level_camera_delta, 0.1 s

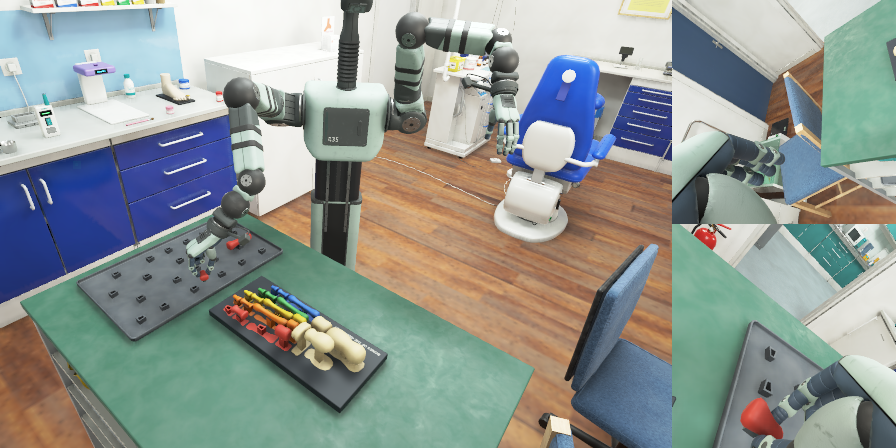R -310 698 831, -2 100 -4, -89 -4 -45, 4, tips 13 28 104, 13 52 105, 5 38 53, -8 35 47. L 419 368 985, 0 100 0, -4 0 100, 81, tips 13 10 103, 18 -89 104, 3 -89 105, -11 -90 102. Base. Camera 796, 3 54 84, 100 -5 0

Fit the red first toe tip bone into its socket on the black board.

R530500477499482500496t501509497i501491497m500500500r500500501 B500500500
